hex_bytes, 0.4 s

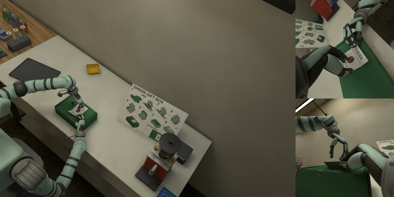R -208 1357 876, -51 25 82, 47 -72 51, 0, tips 11 35 104, 15 42 105, 4 45 105. L -224 1335 945, -23 97 9, -91 -24 35, 31, tips 13 -18 105, 18 -61 105, 4 -61 106. Base. Camera 2316, 15 77 62, 98 -19 0

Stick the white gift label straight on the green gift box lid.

7F77F47FE800800800FFF80080080080080080080080080080A7ED8248008008009D9800800800800800800800800800800800800
